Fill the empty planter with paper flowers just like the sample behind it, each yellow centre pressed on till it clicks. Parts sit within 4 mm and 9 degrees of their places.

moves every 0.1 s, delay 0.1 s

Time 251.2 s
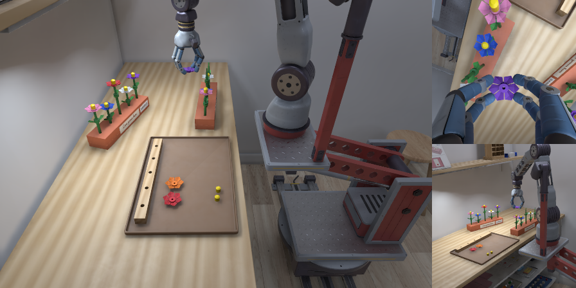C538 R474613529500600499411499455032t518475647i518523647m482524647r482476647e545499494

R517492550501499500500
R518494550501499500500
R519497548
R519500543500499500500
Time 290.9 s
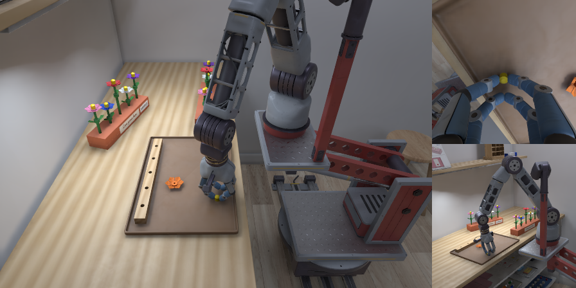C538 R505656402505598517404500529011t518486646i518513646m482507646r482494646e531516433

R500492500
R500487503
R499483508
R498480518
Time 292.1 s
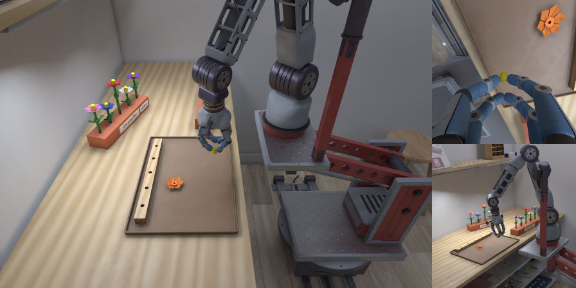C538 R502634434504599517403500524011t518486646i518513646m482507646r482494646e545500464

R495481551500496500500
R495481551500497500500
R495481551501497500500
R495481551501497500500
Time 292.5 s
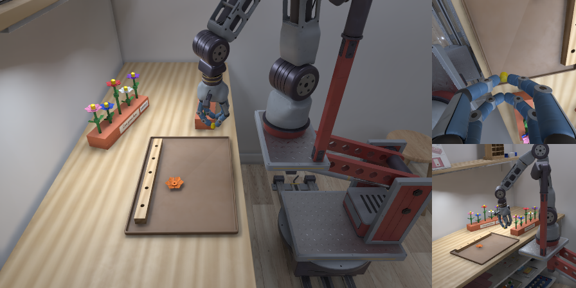C538 R500625457504599516402501519011t518486646i518513646m482507646r482494646e556497478

R495481551501497500500
R495482551501496500500
R495483551501496500500
R494483552501497500500
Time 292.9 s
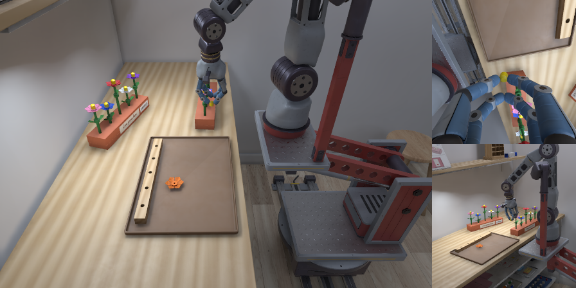C538 R498617478503599516401501514011t518486646i518513646m482507646r482494646e568496484

R494483552501497500500
R494483553501497500500
R494484553501497500500
R494485553502497500500
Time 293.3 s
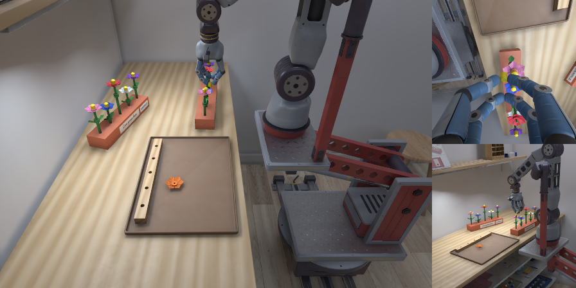C538 R496610501502599516400501509011t518486646i518513646m482507646r482494646e573497483

R495487551502497500500
R495490547501497500500
R495493542
R495497535
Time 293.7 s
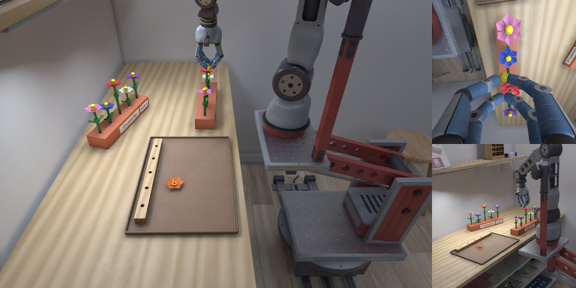C538 R494604522501599516400501505011t518486646i518513646m482507646r482494646e570496482

R497501526
R498504516
R499506508
hold
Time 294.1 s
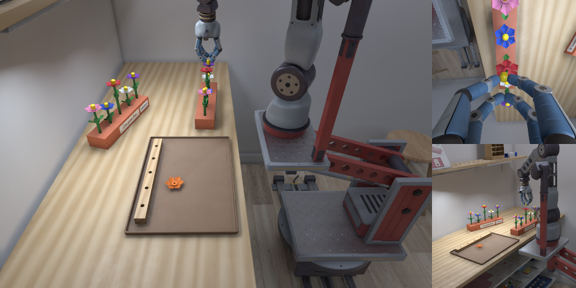C538 R493604534501599517400501504011t518486646i518513646m482507646r482494646e564496485

hold
hold
hold
hold
R499502500500499499500
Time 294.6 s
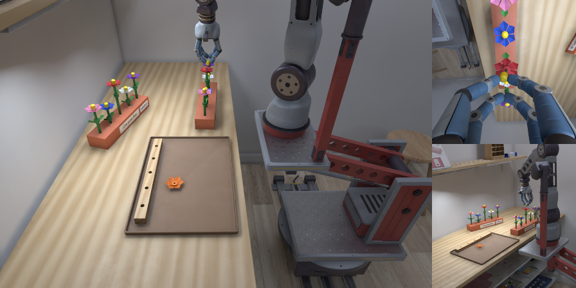C538 R493605535501598517400500504011t518486646i518513646m482507646r482494646e563496485

R497503501500499497500
R496504501500500496500
R495504501500501496500
R497504500
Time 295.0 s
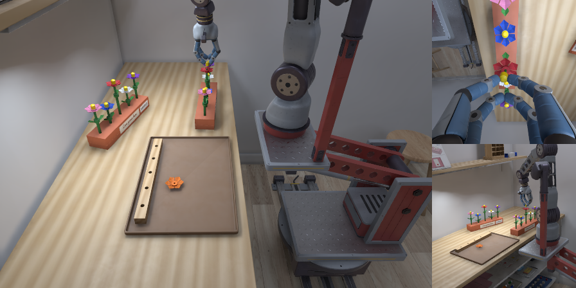C538 R492607535505598517400505504011t518486646i518513646m482507646r482494646e560497486

R499504500500500499500
R500504500
R500505500
R500505500
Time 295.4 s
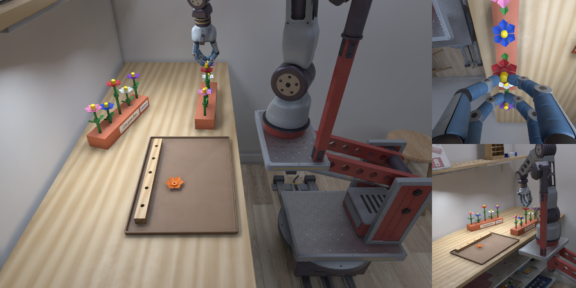C538 R491608535507598517400506504011t518486646i518513646m482507646r482494646e558497488

R500505500
R500505500
R500504500
hold
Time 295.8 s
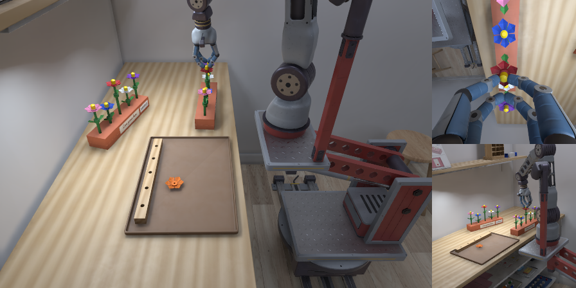C538 R491611535507598517400506504011t518486646i518513646m482507646r482494646e557497488

R500501500
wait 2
Rt500503499i500496499m500497499r500504499
R500501500t500501500i500499500m500499500r500501500
Rt500499500i500501500m500501500r500499500
hold
Rt500499500i500501500m500501500r500499500
R500500500t500499500i500501500m500501500r500499500
R500496500t500497500i500503500m500503500r500497500
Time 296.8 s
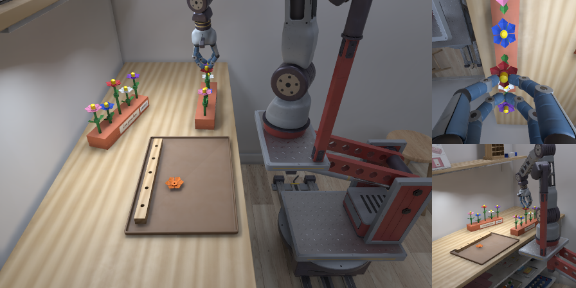C538 R491611535507598517400506504014t518485647i518515647m482508646r482493647e556497489

R500492500t500496500i500504500m500504500r500496500
R500490500i500503500m500507500r500494500
R500491500t500499500i500501500m500507500r500492500
Rt500501500
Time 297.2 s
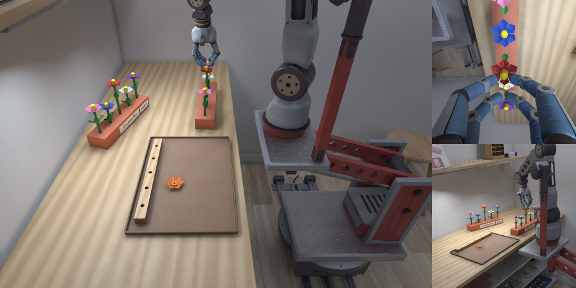C538 R491608535507598517400506504021t518481647i518518647m482512646r482489647e558497488

hold
R500500500
hold
Rt500502500i500498500m500499500r500502500
R500501500t500505500i500495500m500496500r500505500
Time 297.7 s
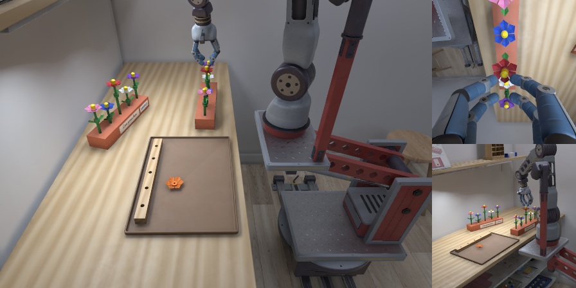C538 R491607535507598517400506504020t518482647i518518647m482517646r482483647e558497487

R500502500t500505500i500495500r500505500
Rt500505500i500495500m500496500r500505500
Rt500505500i500495500m500496500r500505500
Rt500505500i500495500m500496500r500505500
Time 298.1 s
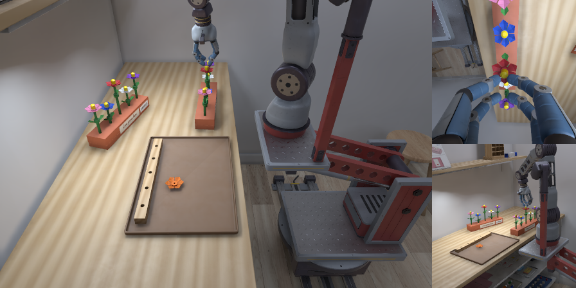C538 R491608535507598517400506504009t518488647i518513647m482513646r482488647e558497488

Rt500505500i500495500m500496500r500505500
R500501500t500505500i500495500m500495500r500506500
R500503500i500495500m500495500
R500505500m500495500
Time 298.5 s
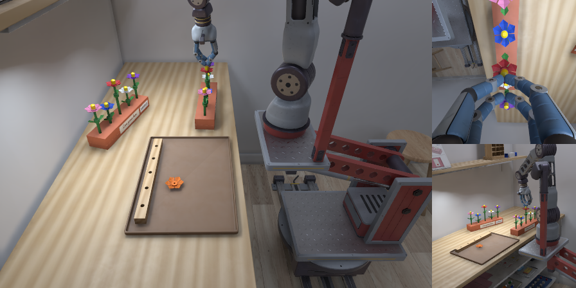C538 R491608535507598517400506504000t518494647i518508647m482508647r482494647e558497488

R500506500t500505497i500492496m500494497r500508496
R500508500t500508497i500489495m500491496r500511495
R500510500
R501512500
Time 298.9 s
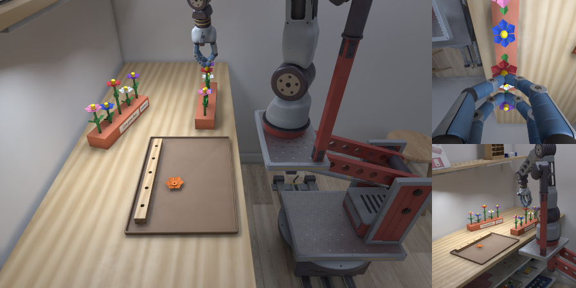C538 R491609535507598517400506504000t518495646i518508647m482507647r482495647e557497488

R501514500
R501514500
R501513500
R501509500
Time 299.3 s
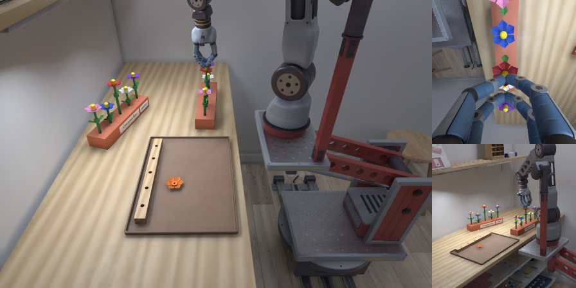C538 R491610535506598516400506504000t517496646i518510648m482507647r482495647e557497488

R501505501
R501501501
R501498500
hold
hold
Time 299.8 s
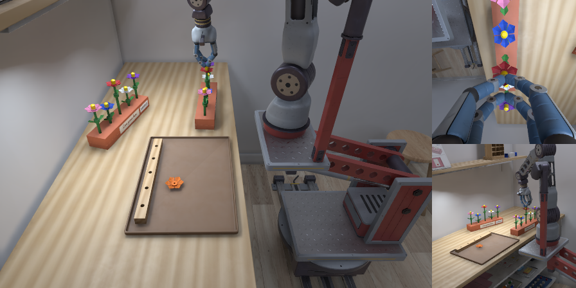C538 R491609535507598517400506504000t518496647i518508648m482507647r482495647e557497488

hold
R500497500r500509496
R500495500t501497499i500498497m500500498r500500498
R500493500t501482500i500514499m500515500r500484500
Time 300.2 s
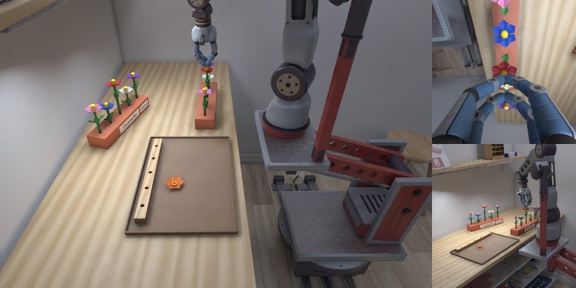C538 R491608535507598517400506504000t518496647i518507647m482507647r482495647e558497488

R500490500t500474500i500524499m500525500r500473500
R500483500500500501500t500476500i500525501m500524501r500474501
R500476499r500483500
R500469498500500503500i500507500
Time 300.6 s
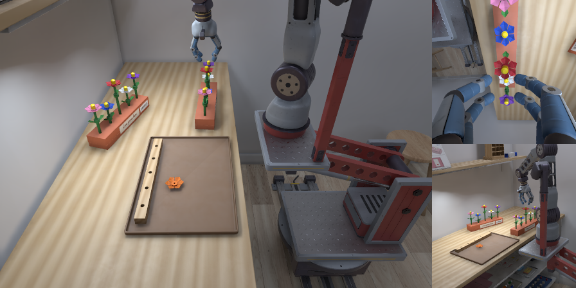C538 R491602535506598517400505504043t518470647i518529647m482529647r482471647e560497486

R500466497500500504500
R501469497500500503500
R500476498500500502500
R500484499
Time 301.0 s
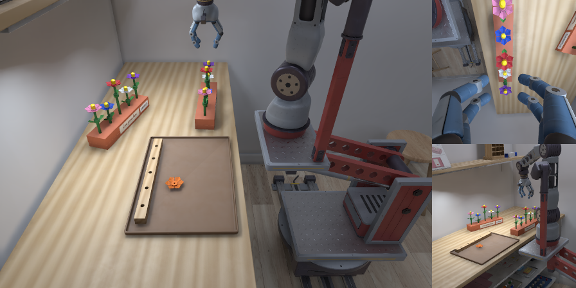C538 R491589533502598517400501504049t518467646i518533647m482533647r482467647e569496482

R500490499
R500496499
hold
hold
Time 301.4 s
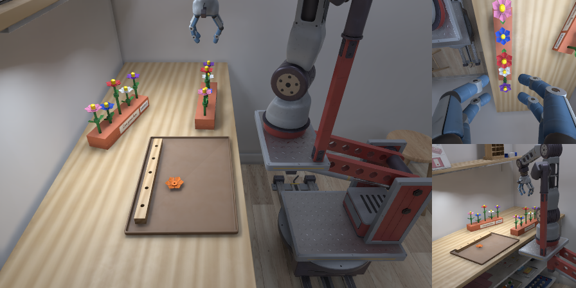C538 R491585533501598517400500504050t518467646i518533647m482533647r482467647e571496481

hold
hold
hold
hold
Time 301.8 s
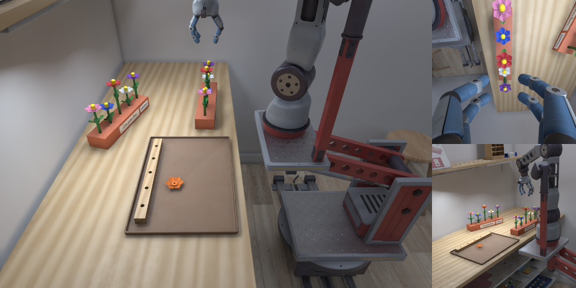C538 R491585533501598517400500504050t518467646i518533647m482533647r482467647e571496481

hold
hold
hold
hold
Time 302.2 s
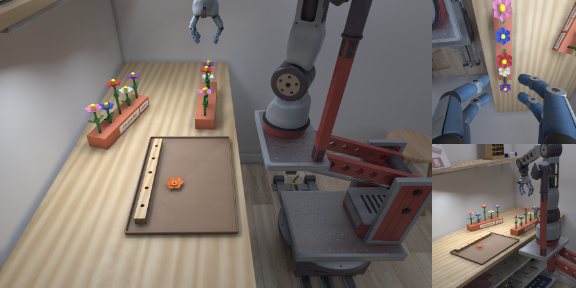C538 R491585533501598517400500504050t518467646i518533647m482533647r482467647e571496481

hold
hold
hold
hold
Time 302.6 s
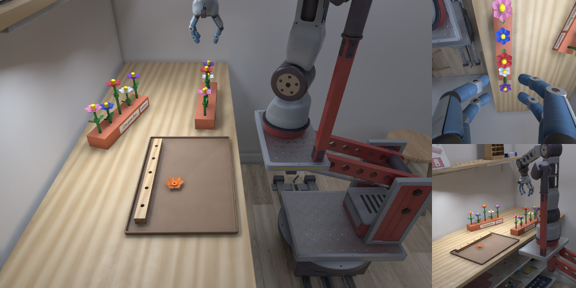C538 R491585533501598517400500504050t518467646i518533647m482533647r482467647e571496481

done
